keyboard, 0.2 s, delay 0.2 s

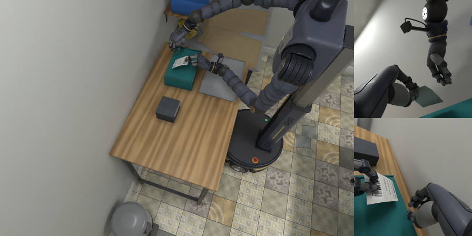R -13 1056 1023, -9 100 -4, -90 -10 -41, 9, tips 16 36 123, 21 57 124, 4 63 124, -12 61 122, -27 63 109. L 48 1043 927, -92 34 21, 35 94 1, 0, tips 15 -39 124, 24 -49 125, 6 -53 125, -10 -43 56, -22 -42 51. Base. Camera 1217, -1 89 46, 100 1 0

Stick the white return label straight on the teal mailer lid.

R> a1 r1 x6 thumb -1 -8 4 index 1 5 3 middle 0 2 1 L> f3 w11 i1 q1
